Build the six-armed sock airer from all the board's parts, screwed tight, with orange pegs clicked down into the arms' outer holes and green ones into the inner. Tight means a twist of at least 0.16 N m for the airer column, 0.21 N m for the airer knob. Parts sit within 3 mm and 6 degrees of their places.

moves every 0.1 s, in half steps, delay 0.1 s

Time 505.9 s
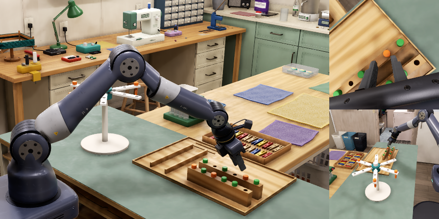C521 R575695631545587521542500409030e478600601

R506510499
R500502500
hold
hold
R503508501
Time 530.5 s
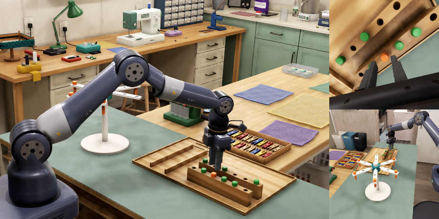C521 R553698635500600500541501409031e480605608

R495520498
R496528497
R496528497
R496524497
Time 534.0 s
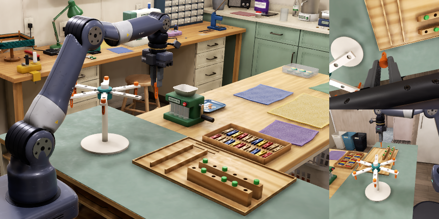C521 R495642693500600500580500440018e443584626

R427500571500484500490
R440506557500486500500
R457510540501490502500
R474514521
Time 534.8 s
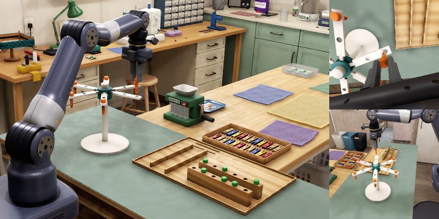C521 R480646708500600499586500450017e439588634

hold
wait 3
R502498495
hold
hold
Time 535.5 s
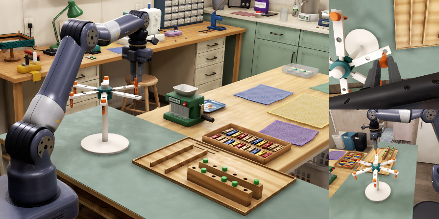C521 R480646708500600499586500450017e439588634

hold
R502504495
R504512494501500502500
R502516495
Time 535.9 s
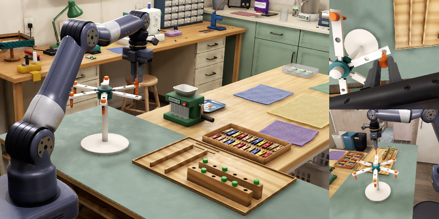C521 R480646707500600500586500450017e439588634

R500518496
R498524496
R498528496
R499530498
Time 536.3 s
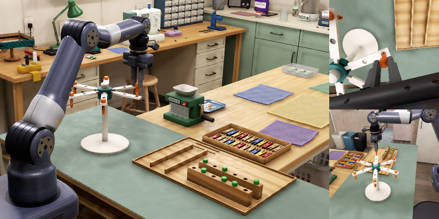C521 R480652707499600500586501450017e439588634

R501530497
R501530497
R500528496
R498526496
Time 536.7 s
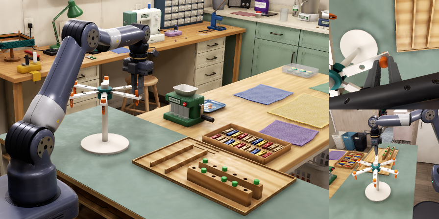C521 R481658707499600500586501450017e440588634

R498526496
R500526496
R498530496
R500530496
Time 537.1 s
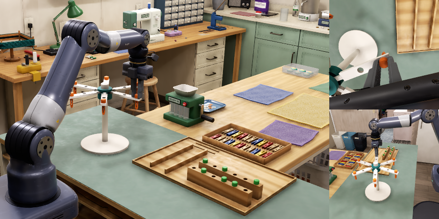C521 R481662707499600501586501450018e440588634

R501524497
R501504497
R499486498
R501484497
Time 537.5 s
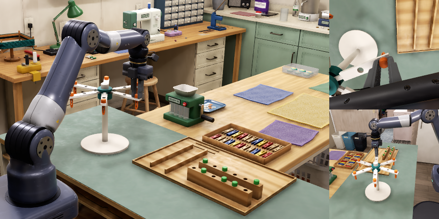C521 R480661707499600500586501450018e440589635

hold
R500494496
R500494496
R500494496501500502513
hold
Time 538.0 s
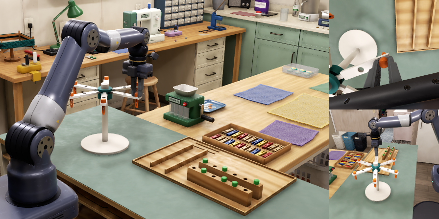C521 R480660707500600500586500450017e440589635

hold
hold
R499496498
R501478497
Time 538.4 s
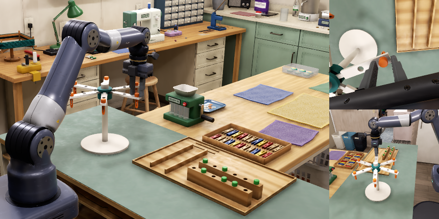C521 R481660707499600500586501450030e440589634

R506460495
R529452478502506499500
R556452459502514499500
R580466440500520500500
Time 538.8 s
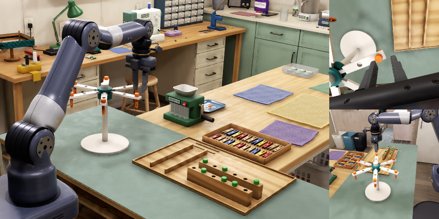C521 R485652704499600500585501447030e441588633

R597486433498524501500
R602522430500526500500
R598550430499526498500
R592570433499526498500
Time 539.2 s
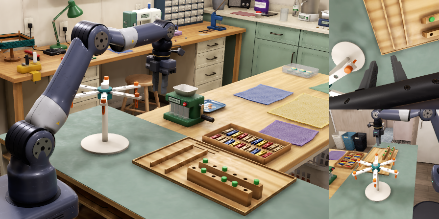C521 R508654688499600500572501431030e451589626

R588578437499524498500
R583582441500524500500
R583586441500524500500
R583586441501524497500
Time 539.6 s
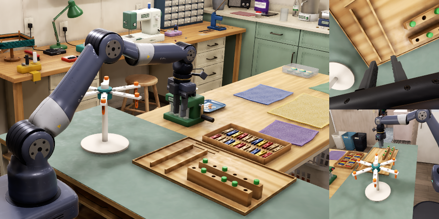C521 R524670677499600500560501420030e459593625

R579584443501522497500
R570576447500520500500
R561566456500518500500
R545550468499514498500
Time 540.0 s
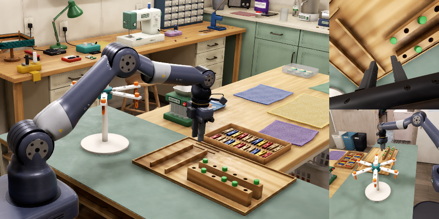C521 R541687666499600500547501412030e472603622

R529538478499508498500
R516532486499504498500
R506526493
R501514497
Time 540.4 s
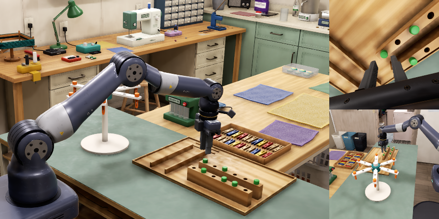C521 R546696661500600500541500409030e477610621

R499502498502500499500
hold
hold
hold
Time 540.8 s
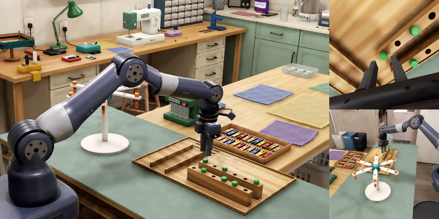C521 R547697661500600500541500409030e478610621

hold
R498498501
R496500502
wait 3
R501510497
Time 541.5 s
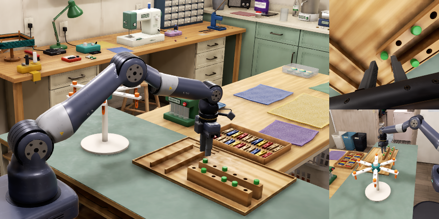C521 R546697662500600500541500409030e478610622

R501522497
R502528499
R502528499
R499524498
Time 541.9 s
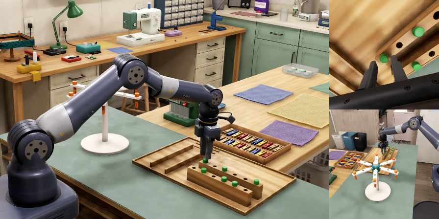C521 R547702662500600500541500409030e479613622

R498520496
hold
R499502498
hold
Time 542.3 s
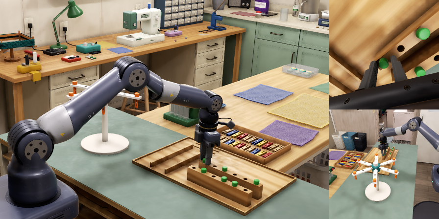C521 R547706662500600500541500409030e480614623

R498498501500500500483
hold
hold
hold
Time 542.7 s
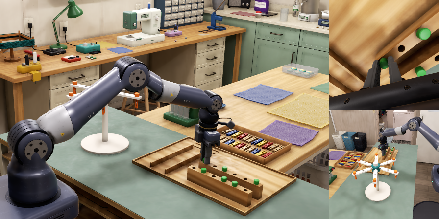C521 R547706662500600500541500409018e480614623

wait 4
R499478498
R499452498
R497422499
R489406501
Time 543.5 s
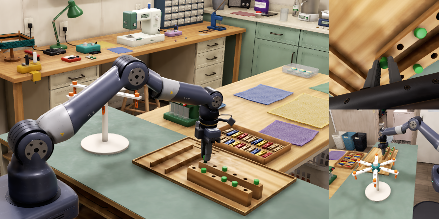C521 R547699662500600500541500409018e478610622

R462400513500494500500
R430408526500486500500
R408418534498482501500
R398428537498482501500
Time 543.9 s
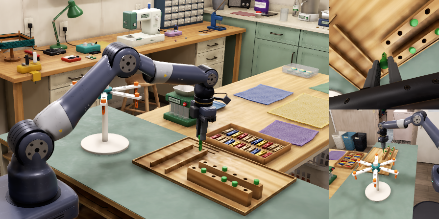C521 R539681665500600501546500411018e470600621

R395430540500480500500
R392430539501480502500
R392430539501480502500
R394432538501480502500
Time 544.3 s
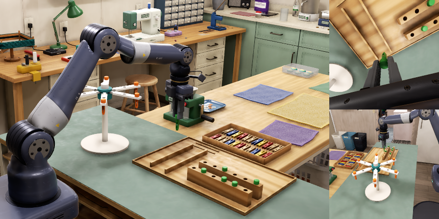C521 R517666674500600500558500419018e455587620

R393432541500480500500
R394434538500480500500
R391438540501480502500
R389444541501480502500
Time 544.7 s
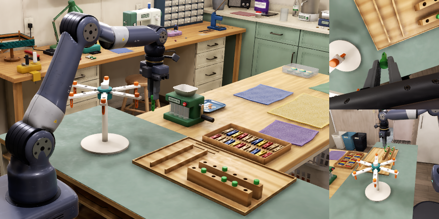C521 R494652683501600500570499428018e440579619

R383456543499478503500
R383468543498478501500
R393486541500482500500
R402500535501484502490
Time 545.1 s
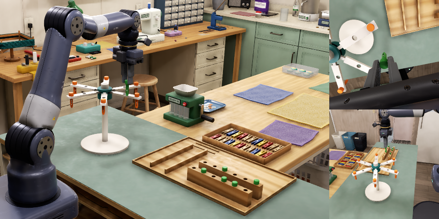C521 R469642692500600499580499441018e430576619

R424508527501488502500
R445510519501492502500
R468514511501494502500
R482516504
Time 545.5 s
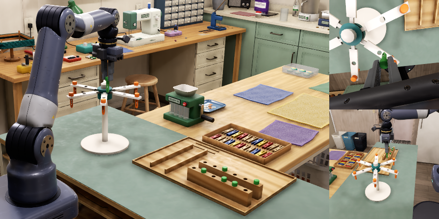C521 R452643699500600500586500448017e424576620

R494512501
R499504498
hold
hold
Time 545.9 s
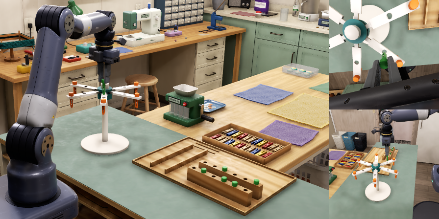C521 R450646700500600500586500449017e423576621

hold
hold
R503498496
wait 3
R500504496501498497500
R497510495
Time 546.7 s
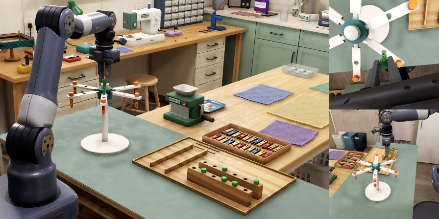C521 R450646700500600500586500449017e423576621

R498516496
R501518497
R501524497
R501528497
